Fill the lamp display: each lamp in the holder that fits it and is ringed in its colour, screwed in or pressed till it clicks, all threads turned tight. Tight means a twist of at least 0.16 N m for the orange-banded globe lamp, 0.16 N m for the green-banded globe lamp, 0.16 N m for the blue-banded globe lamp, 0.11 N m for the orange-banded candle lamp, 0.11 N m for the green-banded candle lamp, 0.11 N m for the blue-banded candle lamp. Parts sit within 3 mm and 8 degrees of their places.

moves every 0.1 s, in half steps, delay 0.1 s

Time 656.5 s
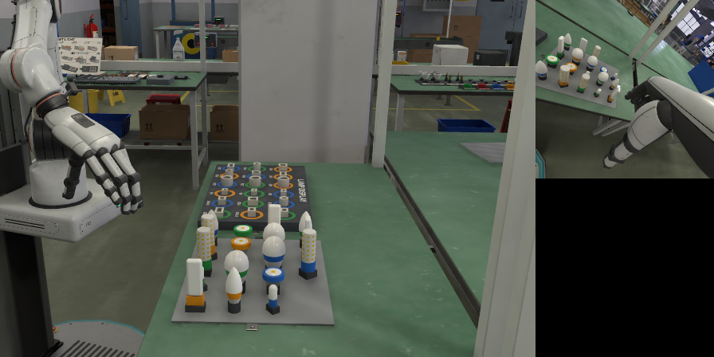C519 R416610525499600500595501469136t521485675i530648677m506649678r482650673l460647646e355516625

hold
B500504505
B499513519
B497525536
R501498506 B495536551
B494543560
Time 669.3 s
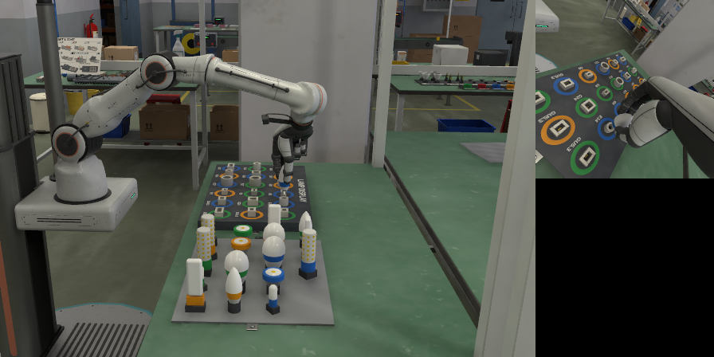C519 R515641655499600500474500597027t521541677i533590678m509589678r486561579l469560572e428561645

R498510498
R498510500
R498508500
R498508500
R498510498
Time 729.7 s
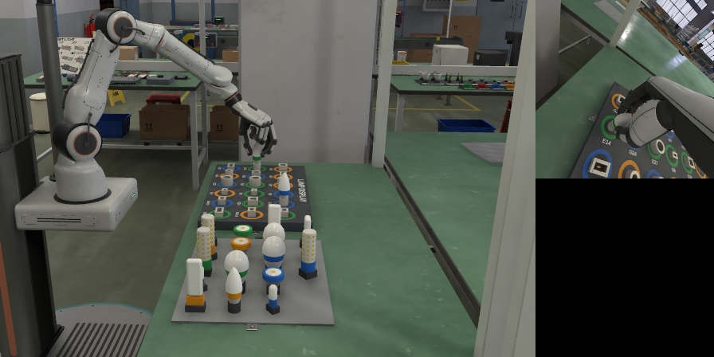C519 R491647744500600500599500484027t522542676i534590678m509591678r485561580l469560572e387535682

R498498498498596500500
R498498498498594500500
R498498498498590502500
R498498498498586502500
R498498498498574502500
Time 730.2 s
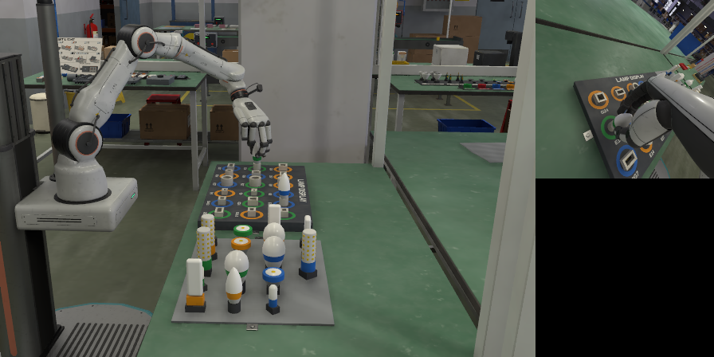C519 R491647744501600500552499414027t522541676i534589678m509590677r485561580l469560572e398547698

R498498498498560502500
R498498498500536502500
hold
R496498497500500502500
hold
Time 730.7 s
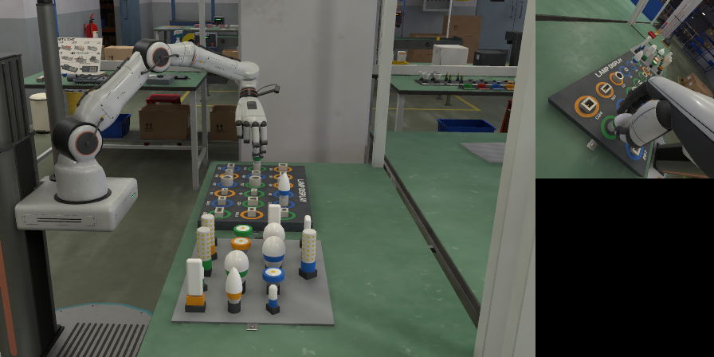C519 R491647744500600499517499401027t521541676i534589678m509590677r485561580l469560572e408558706

Rt500509498i499495499m500496499
R496498499500498500500t500503499i500498499m500499499
R496498499500494500500t500499500i500501500m500501500
R498498498500492500500t500499500i500501500m500501500
R498498498500492500500t499498500i500502500m500502500
R498498498500488500500t499498500i500502500m500503500
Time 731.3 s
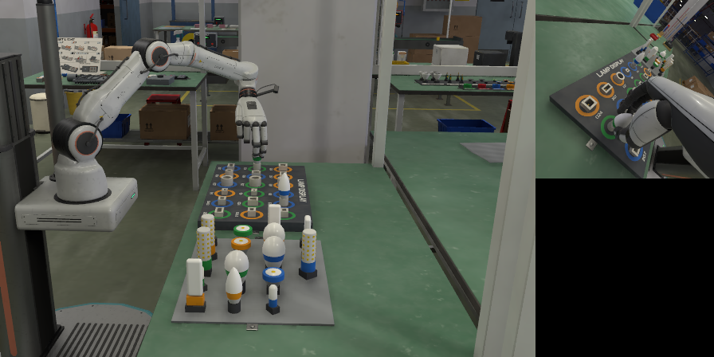C519 R491647744500600499520499402030t522540677i534591678m509591678r485561580l469560572e407558706

R497498496500482500500t499496500i500504500m500504500
R497498496500470500500t500498500i500504500r500499502l500499502
R498496498500454500500i499503500m500502500r501496505l501497504
R498496498500434500500i499502500r500497509l501497508
R497496496500420500500r500499506l501499505
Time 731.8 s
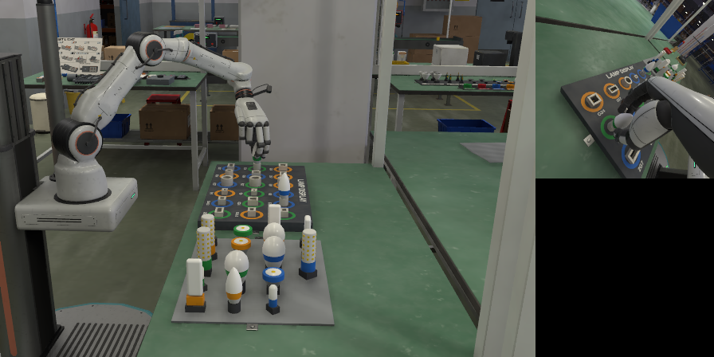C519 R491647744499600499544499410038t521537676i534596678m509596678r486559582l469558575e402551702

R496496497502412500500r500500503l500500502
R496496499502406498500r500500503l500500502
R496496499502406498500
R498496498502404500500r500500503l501500502
R497496496504416499500r500500503l501500502
